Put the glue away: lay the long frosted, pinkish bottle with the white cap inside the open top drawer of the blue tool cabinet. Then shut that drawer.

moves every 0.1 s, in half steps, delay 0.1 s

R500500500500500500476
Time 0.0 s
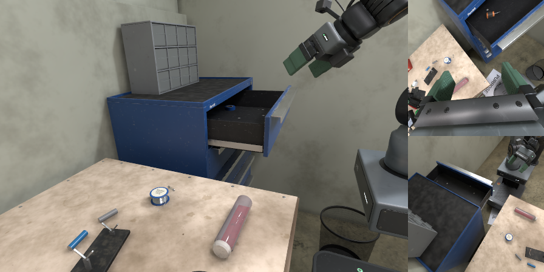C521 R562518396449564557582515556094e665469393

R498502498500498500500
R494508496502494500500
R486516493504488498500
R479526489504482498500
R471534483506476498500
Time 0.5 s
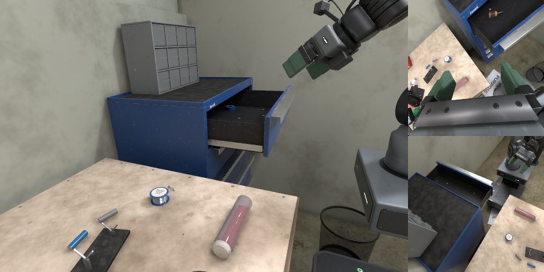C521 R560520395447564555579514560087e664468393

R465540480508470498500
R461544476510466496500
R463544476510464496500
R465544476510464496500
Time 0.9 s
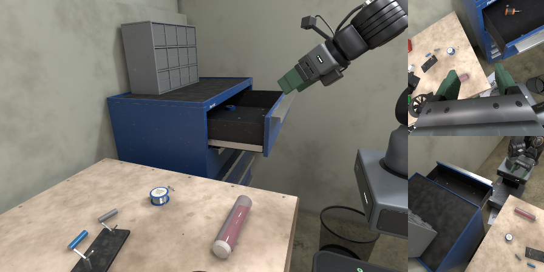C521 R553528391438563547565508576070e659466391

R465540478508466496500
R465540476508466494500
R467538476508464494500
R469538476508464494500
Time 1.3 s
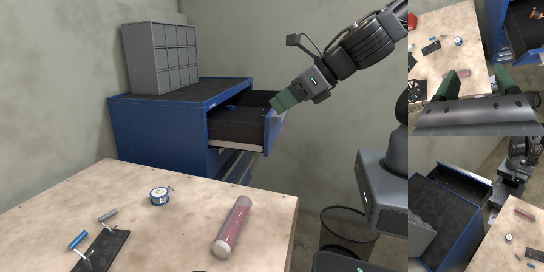C521 R545537386430563534544500590070e651464388

R471536475508464494500
R471536475508464492500
R473536473508466492500
R475536475508466492500
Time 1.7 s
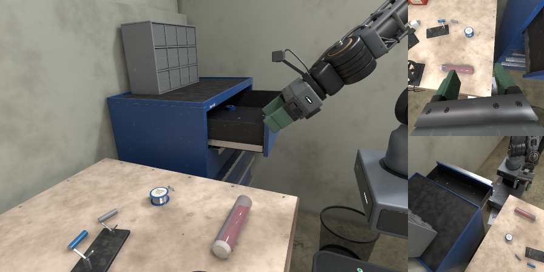C521 R538545380426565518518493598070e642464385

R475534475506464492500
R475534475506464490500
R477534477506466490500
R477534477506466490500
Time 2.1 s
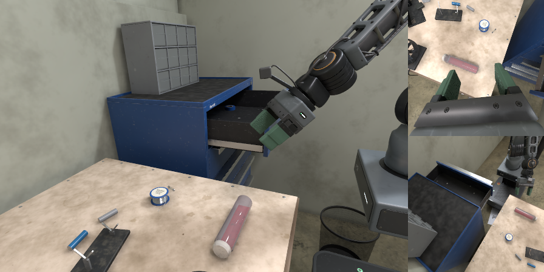C521 R533552375429570502491488599070e632464384

R479534479506466490500
R479532477506464490500
R481530479506464490500
R481532481505466488500
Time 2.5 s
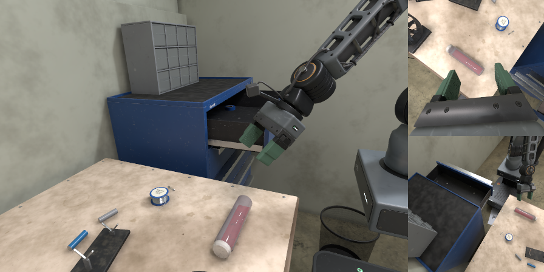C521 R528560370436576488465485592070e621465383

R481532481505466488500
R481532481505466488500
R483530483505466488500
R483530485505466488500
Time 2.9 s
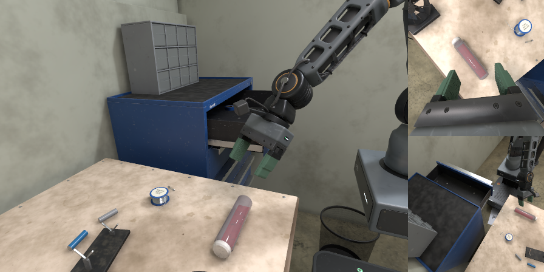C521 R524567366448582476441486579070e611469382

R483530485505466488500
R483530483505468488500
R483528483506468490500
R485526485507470490500
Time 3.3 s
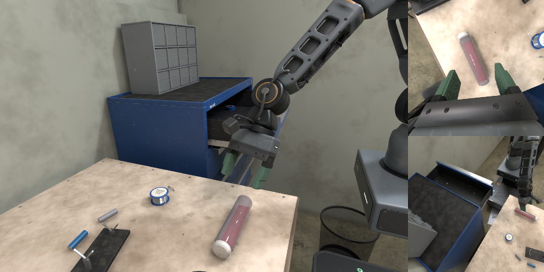C521 R520573362463587468422489562070e600473382

R487522489506474492500
R490514491504482494500
R494508494504488496500
R498504496502494498500
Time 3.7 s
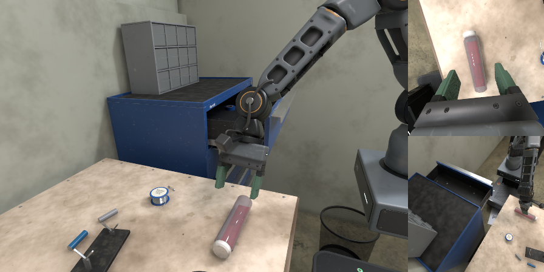C521 R517578359475591466411493545070e593478381

hold
hold
R500500500
R500510498
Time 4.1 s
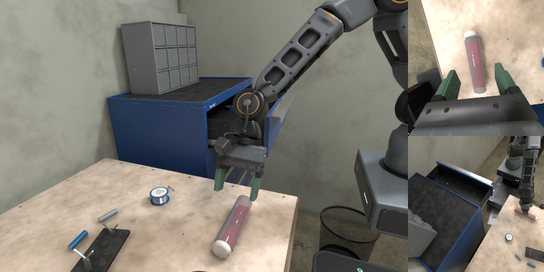C521 R517578359477591466410493542070e592479381

R500524498
R502544496500498500500
R502562494
R500570496
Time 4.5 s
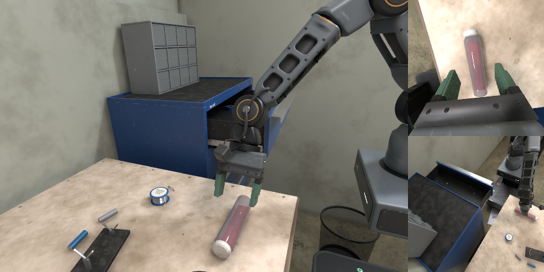C521 R517582359477591466410493542070e589481381

R498564500500500500490
R498546502
R498530500
R498514500
